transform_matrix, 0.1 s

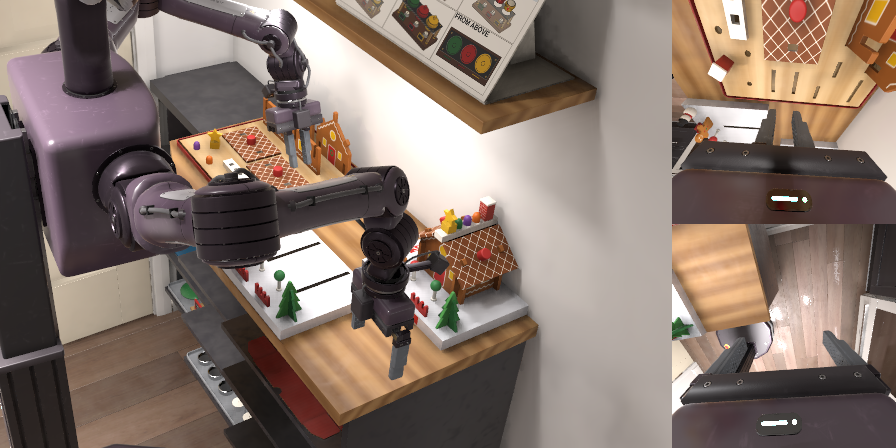R 363 -400 192, 0 0 -100, 0 -100 0, 110. L 528 223 123, 3 -34 -94, 100 8 0, 22. Base. Camera -205 -1249 1169, 40 70 -59, 89 -45 6
right matrix: 1.000 0.000 -0.002 0.363 0.000 -1.000 0.002 -0.400 -0.002 -0.002 -1.000 0.192; gripper: 0.110
left matrix: -0.078 0.997 0.026 0.528 0.937 0.082 -0.341 0.223 -0.342 -0.002 -0.940 0.123; gripper: 0.022
base: 0.000 0.000 0.000

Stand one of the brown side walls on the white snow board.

right matrix: 1.000 0.000 -0.001 0.363 0.000 -1.000 0.001 -0.400 -0.001 -0.001 -1.000 0.192
left matrix: -0.078 0.997 0.025 0.553 0.937 0.082 -0.340 0.269 -0.341 -0.003 -0.940 0.121
